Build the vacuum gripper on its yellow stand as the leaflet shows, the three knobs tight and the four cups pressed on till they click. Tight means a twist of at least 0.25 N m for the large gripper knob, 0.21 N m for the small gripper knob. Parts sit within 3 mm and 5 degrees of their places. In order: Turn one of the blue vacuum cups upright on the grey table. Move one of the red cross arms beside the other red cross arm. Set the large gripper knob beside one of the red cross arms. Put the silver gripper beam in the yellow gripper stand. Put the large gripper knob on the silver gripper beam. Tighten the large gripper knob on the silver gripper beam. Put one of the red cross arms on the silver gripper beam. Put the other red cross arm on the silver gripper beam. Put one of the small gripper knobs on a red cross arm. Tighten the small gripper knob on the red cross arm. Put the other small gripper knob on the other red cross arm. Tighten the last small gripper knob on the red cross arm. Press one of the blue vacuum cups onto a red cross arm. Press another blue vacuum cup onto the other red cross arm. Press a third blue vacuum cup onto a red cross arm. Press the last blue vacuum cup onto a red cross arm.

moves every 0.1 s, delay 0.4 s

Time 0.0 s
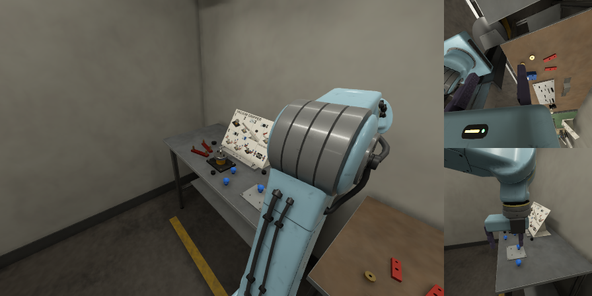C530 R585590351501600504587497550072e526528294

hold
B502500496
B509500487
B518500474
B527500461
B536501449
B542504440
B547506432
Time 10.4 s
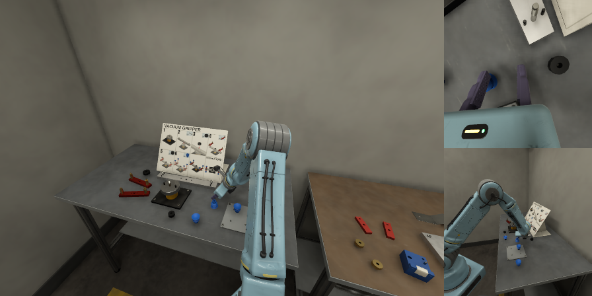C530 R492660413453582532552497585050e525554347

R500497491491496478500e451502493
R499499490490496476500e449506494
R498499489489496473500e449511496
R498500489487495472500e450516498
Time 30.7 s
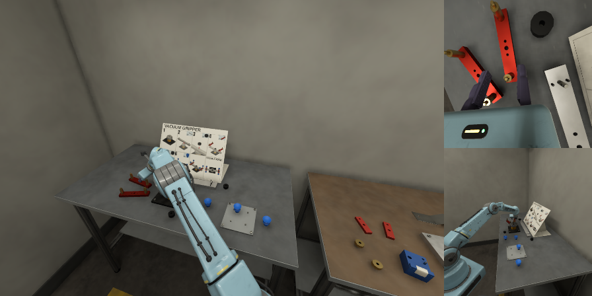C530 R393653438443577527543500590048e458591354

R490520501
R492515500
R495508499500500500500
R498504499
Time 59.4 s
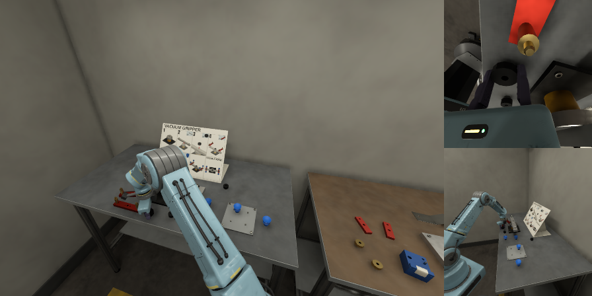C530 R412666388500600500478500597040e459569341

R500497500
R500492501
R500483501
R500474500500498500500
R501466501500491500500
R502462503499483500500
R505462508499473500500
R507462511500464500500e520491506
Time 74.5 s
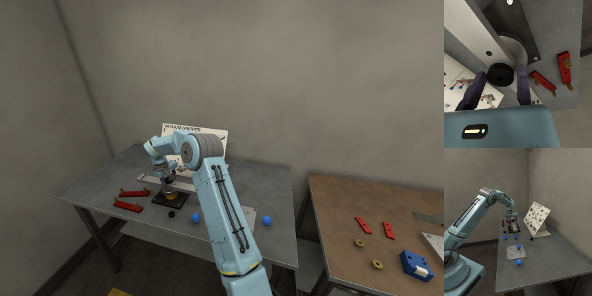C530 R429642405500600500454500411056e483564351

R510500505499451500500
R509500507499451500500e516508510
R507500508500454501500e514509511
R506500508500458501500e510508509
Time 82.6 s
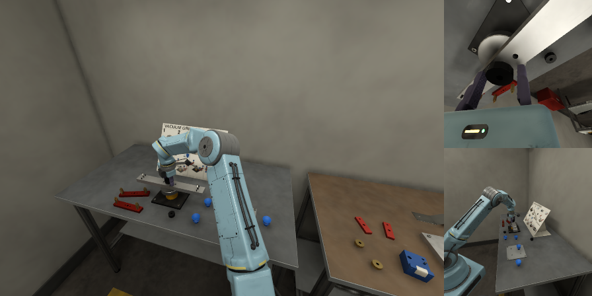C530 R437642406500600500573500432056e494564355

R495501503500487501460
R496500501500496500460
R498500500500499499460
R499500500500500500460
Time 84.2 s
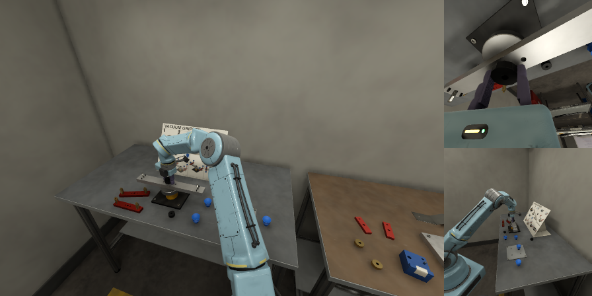C530 R436642408499600500578500437040e495567358

R491501499500552498500
R491501501500553499500
R492501503500554499500e485503496
R492501504500555499500e485505497
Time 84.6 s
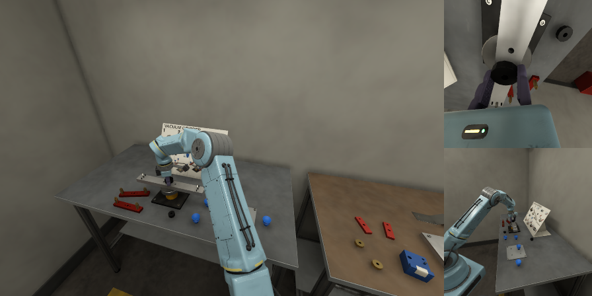C530 R433642406499600500513500401040e490564354

R494501506500556499500
R495501507500555499500
R497501507500556499500
R499501508500556499500
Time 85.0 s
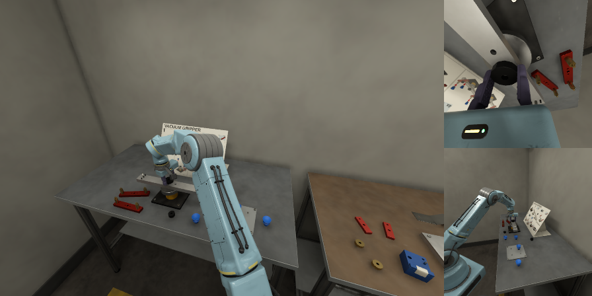C530 R429642407499600500437500423040e483565351

R501501508500558499500
R502501507499557498500
R504501507499558498500
R506501505500557499500e492502498
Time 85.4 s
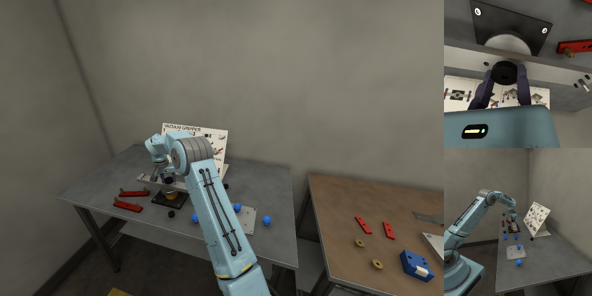C530 R427642411499600501400499496040e476567349

R507501504500557499500
R508501502499556499500
R508501500499557499500
R508501498499555499500
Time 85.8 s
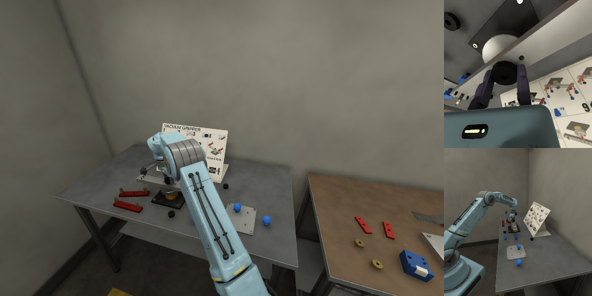C530 R429642415499600501432499574040e471569348

R507501497499551499500
R505501496499541499500
R503500497499529499500
R501500498499514499500
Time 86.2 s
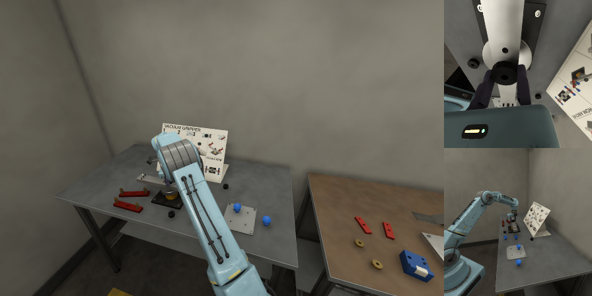C530 R433642416499600501511499599040e468568346

R499500499
hold
hold
R499500499500500500516
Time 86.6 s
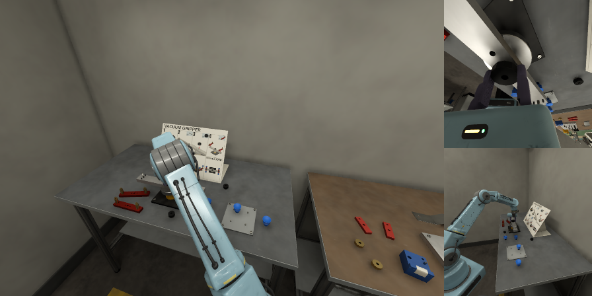C530 R435642415500600501560500580040e464567343

hold
hold
hold
hold
hold
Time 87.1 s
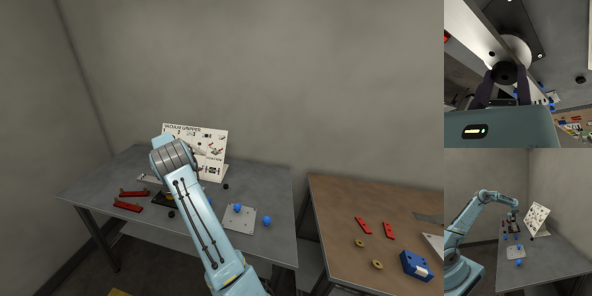C530 R436642415500600501561500579042e464567342

R499500500499498500500
R501500503499495500500
R501500506500489500500
R498500506500479500500
R494500504499468500500
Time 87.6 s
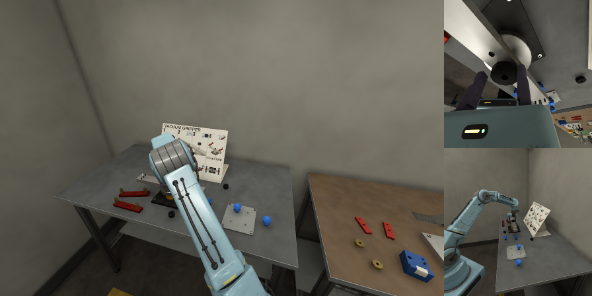C530 R436642415500600501561500579056e464567342

R490500503499456500500
R488500502500450500500
R490500500500458500500e507503508
R493500498500468500500
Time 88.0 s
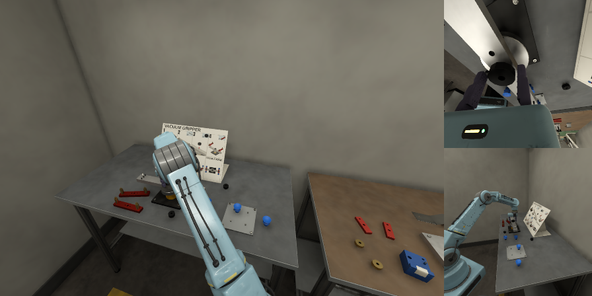C530 R435642417500600500540500592056e465569345

R498500496500480500500
R499500493500490500460
R500500496500496500460
R501501499499499500460
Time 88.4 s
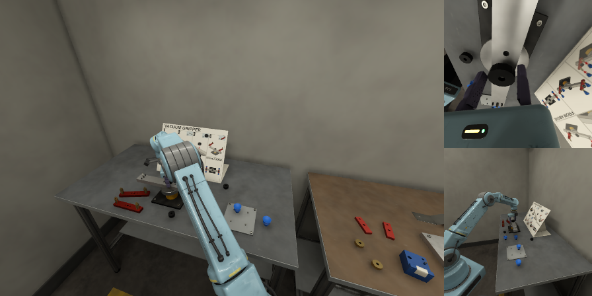C530 R431642417500600500475500597056e468571348

R501501500499501500460
R501500500500501500490
R500500500500500500490
R501500500500505500490
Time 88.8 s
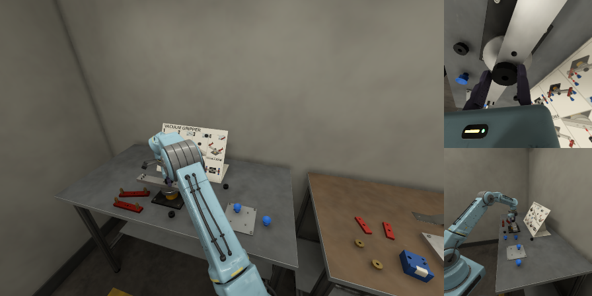C530 R430642415500600501461500592041e469569348

R504501501500521500500
R506501501500532500500
R506501500500528500500
R504501499500521500500
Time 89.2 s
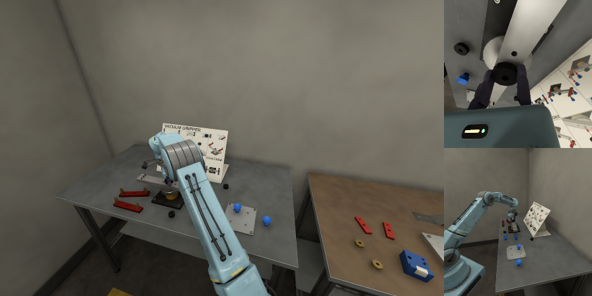C530 R430642415500600500463500593040e469569348

R504501499500518500500
R504501499500518500500
R504501498500519500500
R504501498500517499500
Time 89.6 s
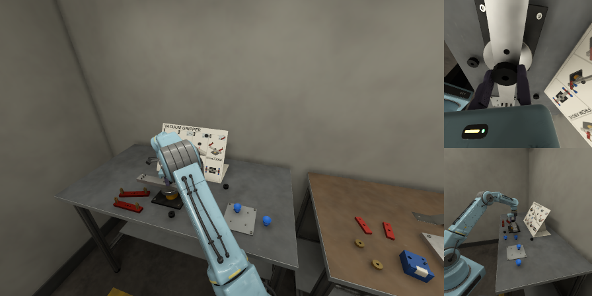C530 R432642416500600500500500600040e468569347

R503501498500511499500
hold
hold
R501501498500504500515
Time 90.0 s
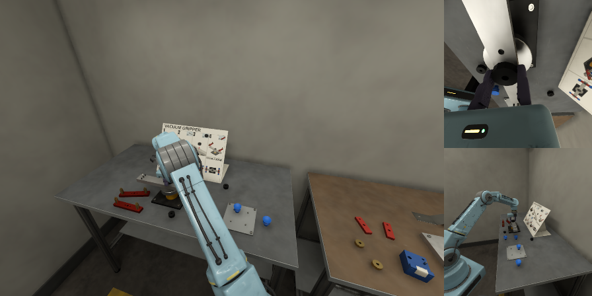C530 R433642416499600500523500597040e467568345

hold
R501501498500503499500
hold
hold
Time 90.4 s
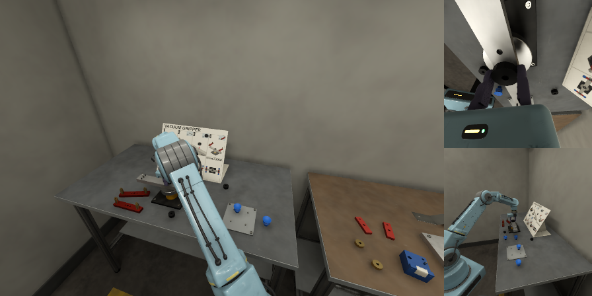C530 R434642416500600500527500596040e467568345

hold
R500499499
R500496501
R500488502
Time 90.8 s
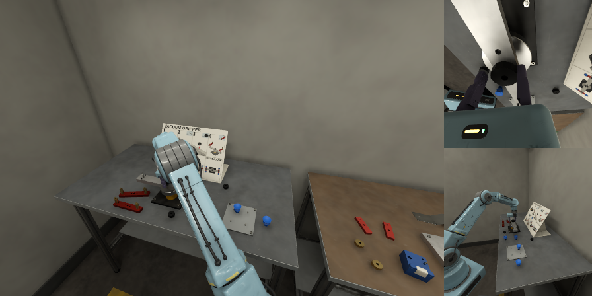C530 R434642416500600501530499595055e466568345

R500481502
R497475500500500502500
R491473496501500504500
R481482490502500508500
R470495484504500512493
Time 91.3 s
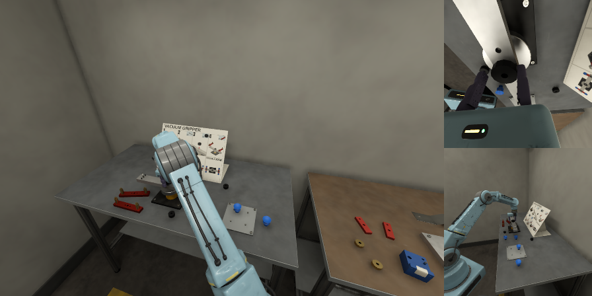C530 R434640416500600500530500595055e466568345

R461511478505499516500
R455523475506499519500
R455530476506500521500
R458533477506500521500e507498502
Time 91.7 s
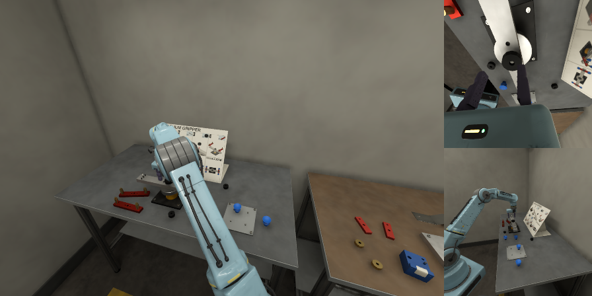C530 R430630414494600502530500595055e468564342

R463533479506499519500e510503511
R469530482505499517500
R477524486504500513500
R487515493503500508500
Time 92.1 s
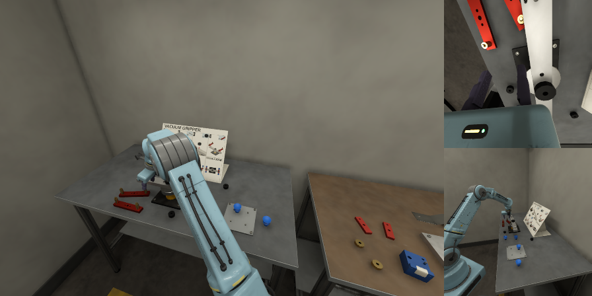C530 R411639404467594510530500596048e468559337

R493507496
R498503499500500502500
hold
hold
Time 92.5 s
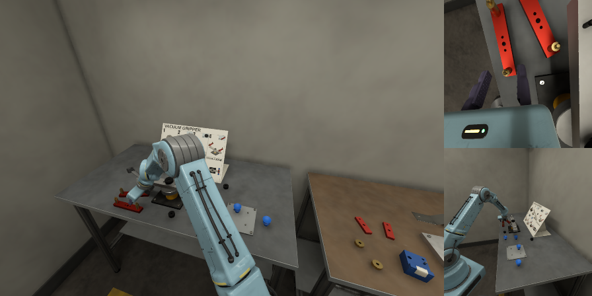C530 R397651397446582517529500596048e471562342

hold
hold
hold
hold
